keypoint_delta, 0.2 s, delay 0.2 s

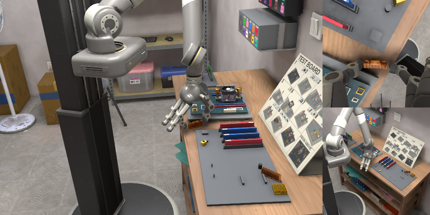R 92 689 1207, -1 100 0, -93 -1 -38, 69, tips 0 -47 176, 30 125 157, 0 45 178, -30 121 160. Base. Camera 717, -3 46 89, 100 7 0

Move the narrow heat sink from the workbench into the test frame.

R500500500484500493516500506t500512500i500500500m500488500r500504497 B500500500
